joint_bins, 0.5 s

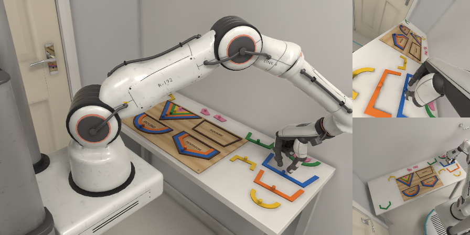R joints 36 55 70 8 90 -157, 610 -263 45, 1 0 -100, 18 98 0, 6, tips 21 47 176, 22 86 178, 9 62 105, -14 57 94, -30 55 85. Torso joints 551. Base. Camera -235 -553 690, 62 60 -51, 71 -70 3

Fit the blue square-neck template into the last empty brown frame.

128 134 127 131 123 127 11 128 128 128 128 128 128 128 128 128 128 128 128 128 128 128 128 128 128 128
